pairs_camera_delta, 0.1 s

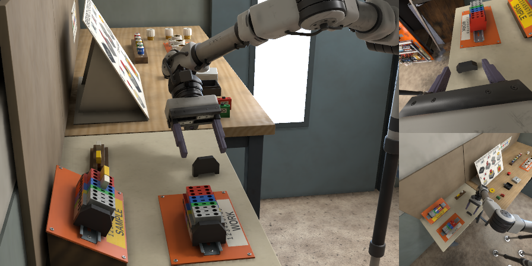R 8 32 1214, 24 83 -51, -95 11 -28, 74. Base. Camera 539, 1 -93 -38

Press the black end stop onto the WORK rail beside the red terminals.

position x=+2 y=+18 z=-1 | base forward=+0 left=+0 turn_left=+0.0
